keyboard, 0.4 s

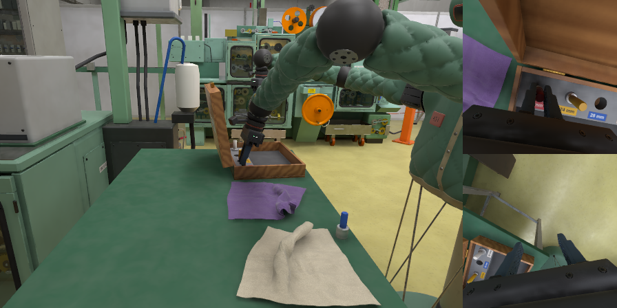R 146 219 1495, 0 100 0, 67 0 74, 66. L 45 358 1042, -29 96 -4, -15 0 99, 15. Base. Camera 414, 0 31 95, 100 -2 0

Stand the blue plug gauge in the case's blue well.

L> r5 z17
